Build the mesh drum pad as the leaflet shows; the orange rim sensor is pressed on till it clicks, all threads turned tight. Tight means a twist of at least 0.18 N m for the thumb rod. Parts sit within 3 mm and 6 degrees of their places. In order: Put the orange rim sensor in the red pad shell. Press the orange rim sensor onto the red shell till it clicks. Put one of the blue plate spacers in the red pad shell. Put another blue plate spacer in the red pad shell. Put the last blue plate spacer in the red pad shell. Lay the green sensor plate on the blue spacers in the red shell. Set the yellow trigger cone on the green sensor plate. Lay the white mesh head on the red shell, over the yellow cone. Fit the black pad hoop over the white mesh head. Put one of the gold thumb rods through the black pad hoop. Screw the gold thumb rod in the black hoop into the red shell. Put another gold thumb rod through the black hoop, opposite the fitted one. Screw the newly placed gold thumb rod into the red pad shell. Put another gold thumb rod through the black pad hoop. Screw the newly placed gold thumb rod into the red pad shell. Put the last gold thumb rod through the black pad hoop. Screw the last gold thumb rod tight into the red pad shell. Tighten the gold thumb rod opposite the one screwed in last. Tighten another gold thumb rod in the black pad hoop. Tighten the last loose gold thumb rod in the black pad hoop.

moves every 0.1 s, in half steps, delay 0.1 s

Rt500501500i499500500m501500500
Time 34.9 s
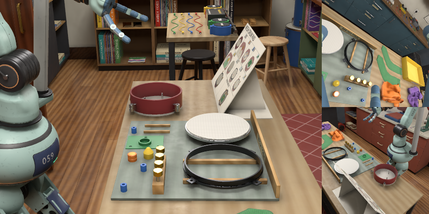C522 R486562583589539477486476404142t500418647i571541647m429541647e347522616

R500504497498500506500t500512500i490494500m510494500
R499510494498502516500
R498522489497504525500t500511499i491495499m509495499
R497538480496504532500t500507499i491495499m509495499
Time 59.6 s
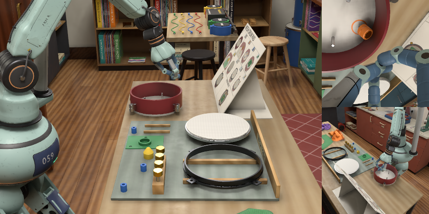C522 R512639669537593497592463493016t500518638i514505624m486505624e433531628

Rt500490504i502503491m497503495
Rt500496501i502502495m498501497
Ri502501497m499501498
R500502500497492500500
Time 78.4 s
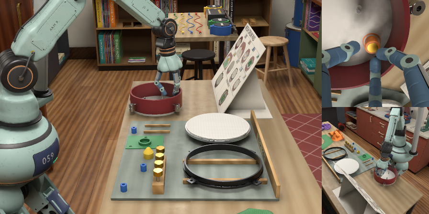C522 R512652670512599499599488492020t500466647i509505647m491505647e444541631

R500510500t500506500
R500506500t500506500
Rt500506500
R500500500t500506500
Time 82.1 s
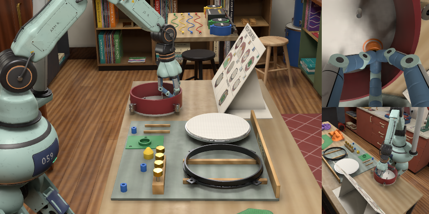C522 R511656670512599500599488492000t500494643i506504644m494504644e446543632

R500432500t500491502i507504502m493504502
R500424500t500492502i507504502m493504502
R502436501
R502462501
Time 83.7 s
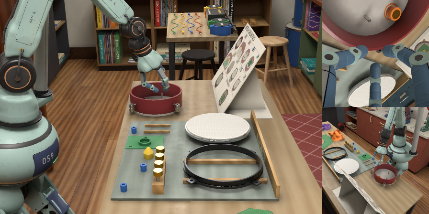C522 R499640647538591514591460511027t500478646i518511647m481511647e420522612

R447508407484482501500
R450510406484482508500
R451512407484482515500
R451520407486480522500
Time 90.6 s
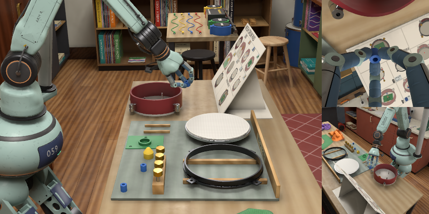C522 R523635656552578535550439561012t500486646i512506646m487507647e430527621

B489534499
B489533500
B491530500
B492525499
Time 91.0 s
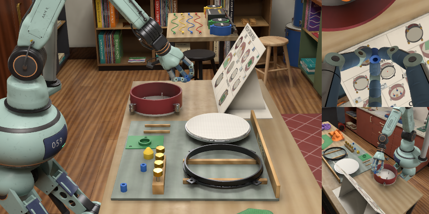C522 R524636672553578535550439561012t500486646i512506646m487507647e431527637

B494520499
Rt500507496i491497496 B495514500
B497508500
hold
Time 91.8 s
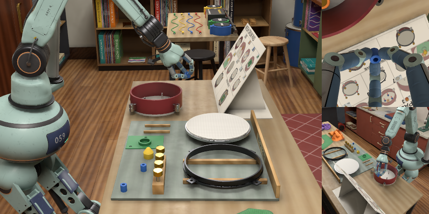C522 R525636680553578535550439561012t500486646i512507647m487507647e431527647

R492498504495498506500
R482496507491494513500
R468494509486492519500
R453498510482492524500
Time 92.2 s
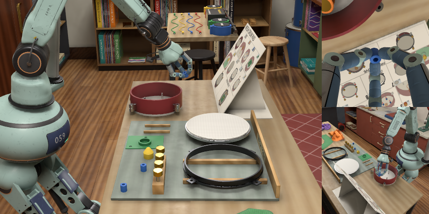C522 R522635680546583532552446566012t500486646i512507647m487507647e430526647

R444502509480492527500
R438506509480490530500
R440516508480490530500
R442526507480490530500
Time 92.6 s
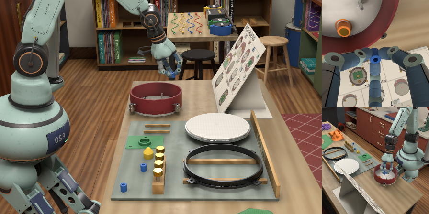C522 R509637681527594520556468576012t500486646i512507647m487507647e427525649

R458534506484490525500
R475538504489494519500m511495494
R488528503493496512500
hold
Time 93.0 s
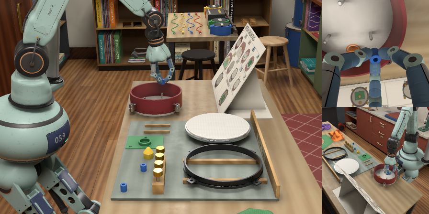C522 R501644682510599511556486582012t500486646i512507647m487507647e431527652

hold
hold
R500510497504508498500
R500522497507516498500
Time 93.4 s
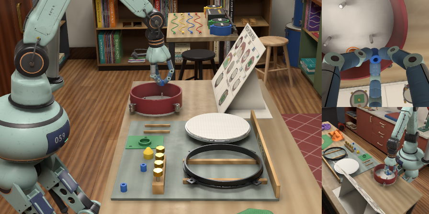C522 R500644682509599510556486582012t500486646i512507647m487507646e432527653

R498534496507514498500
R498538499506510499500
R498532499
R498526499
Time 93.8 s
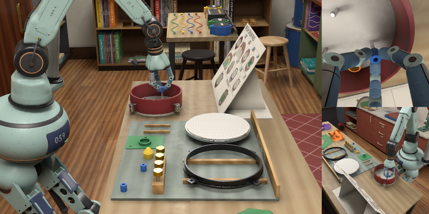C522 R500652682511598514563482575012t500486646i512507647m487507646e435529653

R500528500
R500532500
R500526500t499505498i492496496m510495495
R498520499t499503499i494497497m508497496
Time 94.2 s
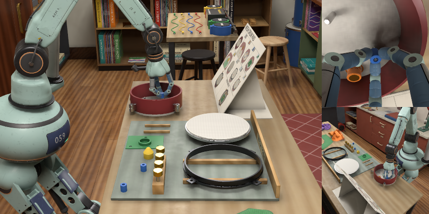C522 R500658682511598514563482575012t500486646i512507647m487507646e439531653

hold
R500504500m509496496
Ri494497497
hold
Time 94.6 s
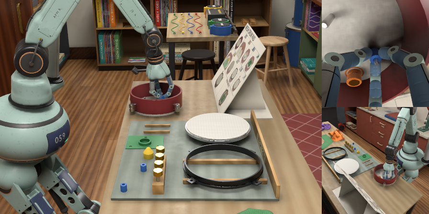C522 R500660682511598514563482575013t500486646i512507647m487508646e441533654

Ri495498498m506497497
Rt500501499i498499499m502499499
Rt500499500i501501500m499501500
Rt500497500i503502500m497502500
Rt500495500i504503500m496503500
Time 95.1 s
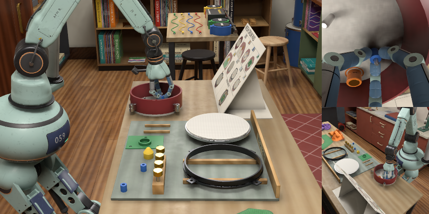C522 R500660682511598514563482575014t500485646i513507647m486508647e441533654

hold
Ri504502500m498501500
hold
hold
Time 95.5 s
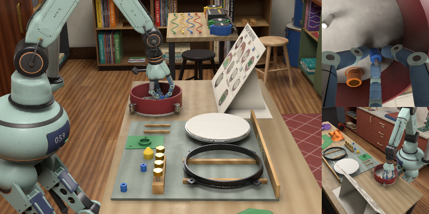C522 R500660682511598514563482575024t500480646i517510647m482511647e441533654

Rt500499501
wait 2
R500476500m499500500
R500452500
R500430500
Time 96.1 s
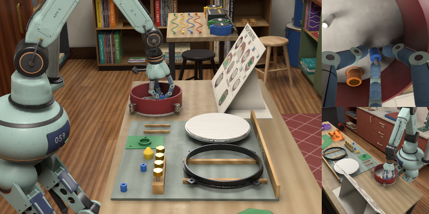C522 R500658682511598514563482575026t500479647i519510647m482510647e439532653

R501422496501502498500
R497436473500514493500
R492456447499526487500
R488474422499530484500
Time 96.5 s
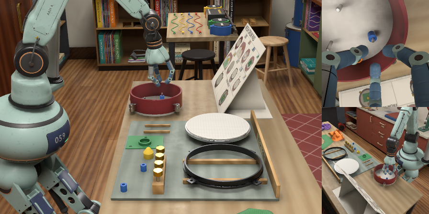C522 R500643679514598514566480572026t500479647i519510647m482510647e429525650

R487486403499530482500
R487492396497528480500
R487494393496528482500
R485496392496528485500
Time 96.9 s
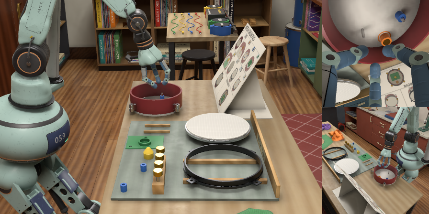C522 R498639660530595509577471557026t500479647i519510647m482510647e417520645

R486498391495526486500
R486500391494526488500
R486500391494526491500
R487500389495526494500
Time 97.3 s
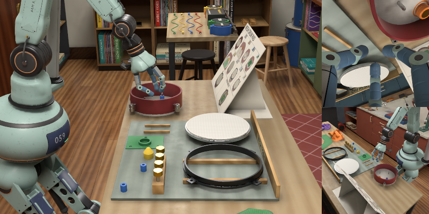C522 R496639637540591500583463541026t500479647i519510647m482510647e411519642

R487504389494524495500
R487506389495524496500
R487506389496524499500
R487506389497524500500
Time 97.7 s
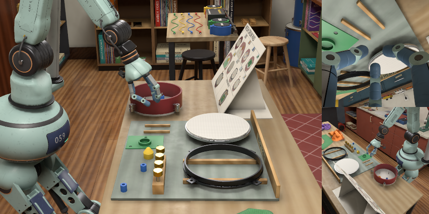C522 R493639613543589490588460527026t500479647i519510647m482510647e411519639

R486506391499524502500
R486508391503524502500
R486510391505524504500
R487512389505524504500
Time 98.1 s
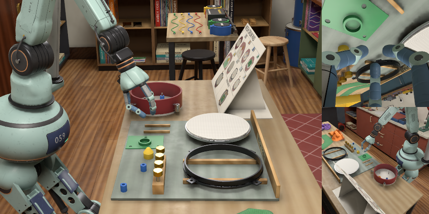C522 R491640590540590483591461511026t500479647i519510647m482510647e415521633

R489512390508524503500
R488512395510524503500
R488516395513526502500
R488520395514528501500
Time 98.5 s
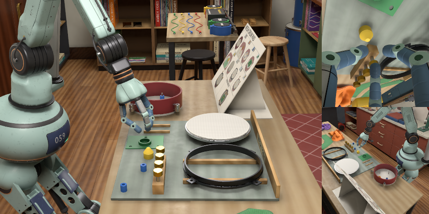C522 R489642566535592483593463492026t500479647i519510647m482510647e421526622

R489524403516526499500
R492526427512522497500
R495524456510518497500
R499514484504510498500
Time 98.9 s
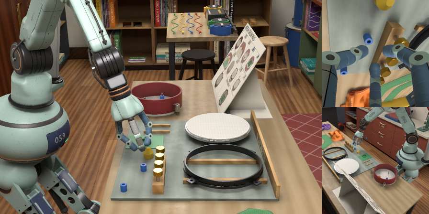C522 R487647546532594487589465470026t500479647i519510647m481510647e426534608

R500504497500504500500
R499500502
hold
R502504501
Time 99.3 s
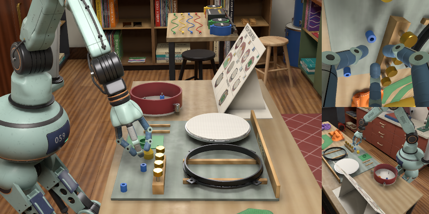C522 R486649544532594488587466465026t500479647i519510647m482510647e427536606

R505528504
R508552509
R507556508
R503544502
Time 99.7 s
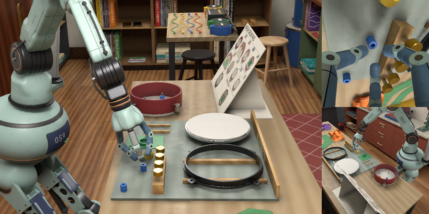C522 R487655545532594488587466465026t500479647i519510647m481510647e429538604

R500524500
R500508500
hold
hold
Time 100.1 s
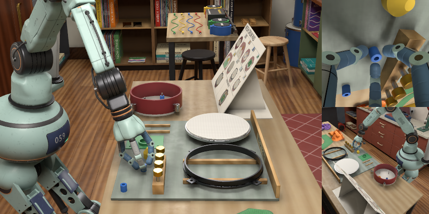C522 R488661545532594487587466466026t500479647i519510647m482510647e431541602

Rt500506500i495497500m505498500
hold
Rt500506500i495497500m505498500
Rt500506500i494497500m505497500
Rt500504500i494497500m502498500
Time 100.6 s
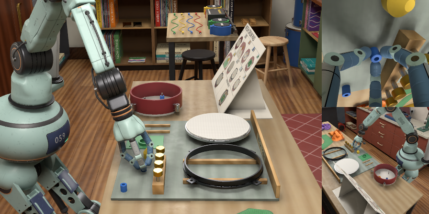C522 R488661545532594487587466466017t500484647i515508647m485509647e431541602

Rt500503498i495497497m504497497
Rt500506496i492495494m509495494
Rt500508495i490494493m512494493
Rm510495495
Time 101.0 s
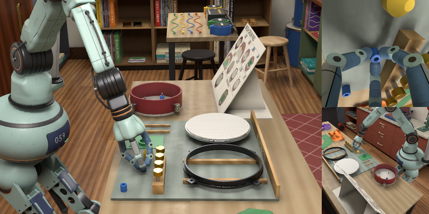C522 R488661545532594488587466466013t500486647i513507647m486508646e431541602

hold
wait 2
R500498500
R500490500
R500480500
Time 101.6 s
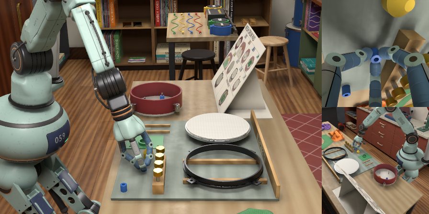C522 R488660545532594488587466466012t500487646i512507646m487508646e431541602

R500466500
R500454500
R500448500
R500452500
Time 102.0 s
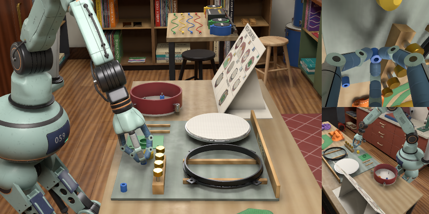C522 R488654545532594487587466466012t500487646i512507646m487508646e429538605

R500470500
R500490500
hold
R500500500
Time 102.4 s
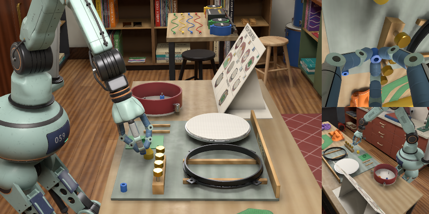C522 R488647545532594487587466465012t500487646i512507646m487508646e427535608

R502496501
R501476508498502499500
R503452520494506498500
R505436541491508496500
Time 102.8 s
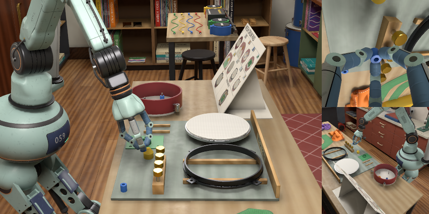C522 R488643546532594486587465465012t500487646i512507646m487508646e426534609

R508432563490510493500
R508440580490512490500
R509452589491512488500
R511464593495510486500
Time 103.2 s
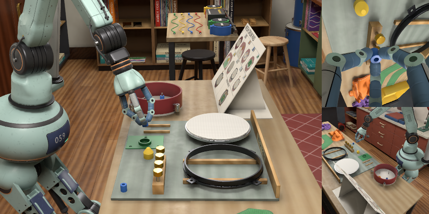C522 R489630561536590476581457461012t500487646i512507646m487508646e418524624

R511472597498508486500i491496496
R511478600501508486500
R510482602506506485500
R511486600509506487500
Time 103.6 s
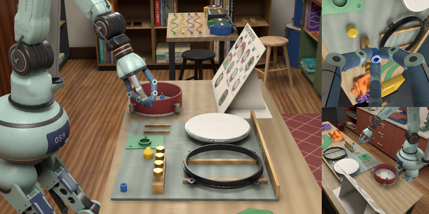C522 R491624581544585472573448456012t500487646i513507646m487508646e409519637

R513490601513506489500
R513496601516504492500
R513500604519504494500
R514504602518506499500
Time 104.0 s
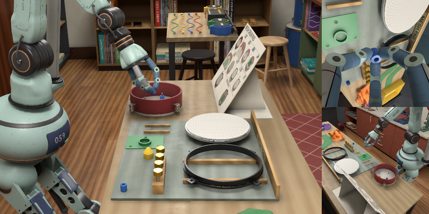C522 R493622603549584477568447449012t500487646i513507647m487508646e400516643

R513506604519506501500
R513512604518506506500
R514516602517508510500
R514520599515508513500
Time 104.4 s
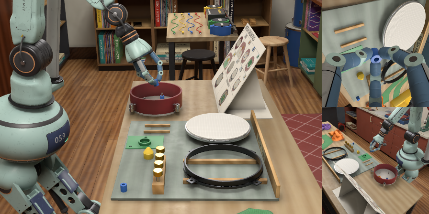C522 R495624625546588485566455439012t500487646i513507647m487508646e399516643

R512526598513508517500
R512534598509510522500
R513542594505512524500
R512556585502512524500
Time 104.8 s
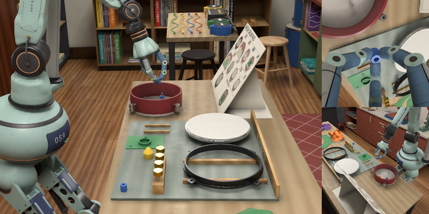C522 R497630646533594488566468432012t500487646i513507647m487508646e408518644

R510566574498512523500
R507560548497510518500
R504548525498508509500
R498528509499504504500
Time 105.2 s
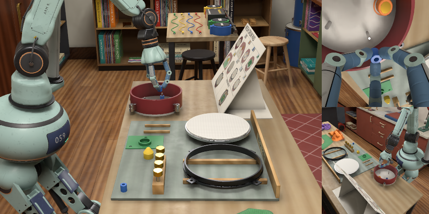C522 R499643659517597484564476427012t500487646i513507647m487508646e425524649

Ri490496495m510496496
hold
hold
hold
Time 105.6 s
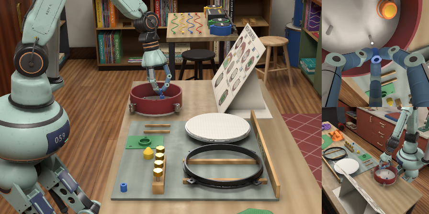C522 R499645660516597483563477426013t500487646i512507646m487508646e429525650

R503514500498496499500
R503530500497494498500
R501536498497496498500
R501530498
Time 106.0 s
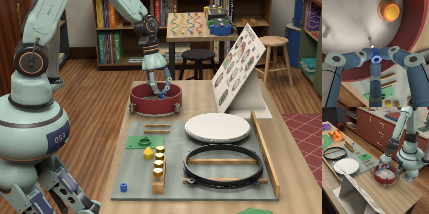C522 R499649660518597482565475428013t500487646i512507646m487508646e431526651

R500526500
R500524500
R500526500
R500528500
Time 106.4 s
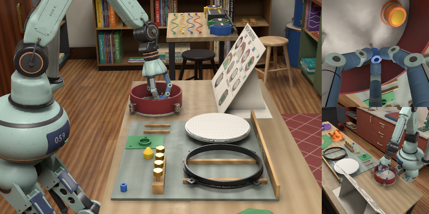C522 R499655660518597482565474428013t500487646i512507646m487508646e434529652

R499526502
R499520502
R500510500
hold
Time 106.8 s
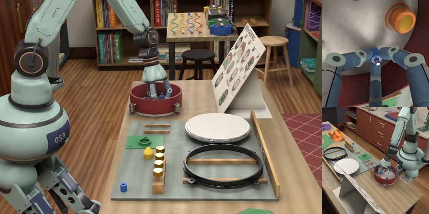C522 R499660660518597482565474428013t500487646i512507646m487508646e438531653

hold
Rt499506497m511495495
Rt499505498i493496496m508496496
Rt500502499i497499499m503499499
Rt500499500i501501500m499501500
Rt500497500i503502500m497502500
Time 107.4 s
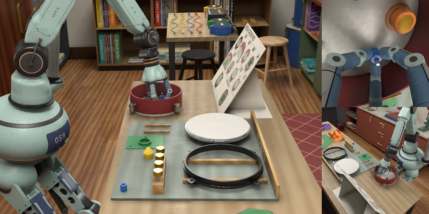C522 R499660660518597482565474428013t500487646i513507647m487508646e438531653

Rt500495500i504503500m496503500
Rt500494500i505503500m495502500
Ri503502500m497501500
Rm499500500
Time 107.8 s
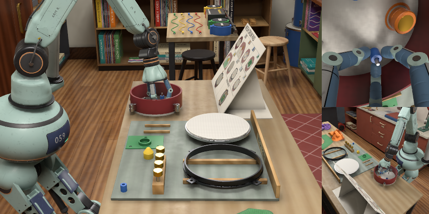C522 R499660660518597482565474428022t500482646i516510647m483511647e438531653

hold
hold
R500478500t500499500i501500500
R500454500
R500432500
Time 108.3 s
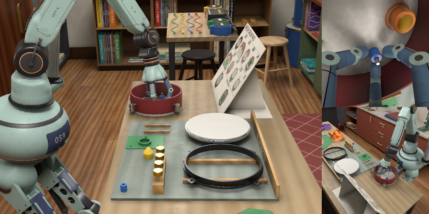C522 R500658660518597482565474428026t500479646i518511647m482511647e437530653

R501420496500498500500
R497412480500492497500
R493414462499484494500
R488424439499478492500
